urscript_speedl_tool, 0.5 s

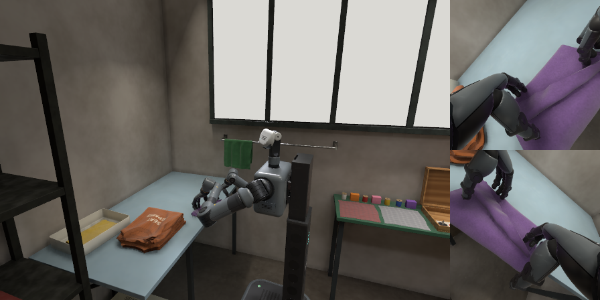R -24 844 1722, 12 99 -9, -93 15 34, 80, tips 16 -2 124, 28 94 124, 6 95 125, -17 95 121. L -162 841 1595, 12 99 -10, 79 -15 -60, 80, tips 16 1 124, 28 -95 125, 6 -95 125, -17 -94 121. Base. Camera 1680, 0 26 97, 100 1 0

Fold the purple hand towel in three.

speedl(in_tool([0.000, 0.000, 0.000, 0.00, 0.00, 0.00]), a=5) # right
rq_move(43) # right
set_thumb([0.000, 0.000, 0.000]) # right
set_index([0.000, 0.000, 0.000]) # right
set_middle([0.000, 0.000, 0.000]) # right
set_ring([0.000, 0.000, 0.000]) # right
speedl(in_tool([-0.010, -0.011, -0.031, 0.08, 0.01, -0.03]), a=5) # left
rq_move(75) # left
set_thumb([0.000, -0.010, 0.000]) # left
set_index([-0.002, 0.013, 0.001]) # left
set_middle([0.000, 0.017, 0.000]) # left
set_ring([0.000, 0.008, 0.000]) # left
set_base([0.000, 0.000, 0.000])
